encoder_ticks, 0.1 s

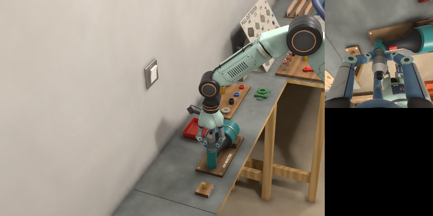R joints -20 27 95 -4 50 144, 480 173 950, 1 0 -100, -53 -85 -1, 22, tips 0 -18 146, 15 14 146, -18 5 145. Torso joints 263. Base. Camera -220 1320 1983, 52 -66 -54, -81 -58 -8
1826,2351,3129,2003,2612,3682,22,0,-18,146,15,14,146,-18,5,145,263,0,0,2048

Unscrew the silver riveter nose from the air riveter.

1825,2353,3124,2001,2621,3622,8,0,4,134,-5,-13,128,13,2,128,263,0,0,2048
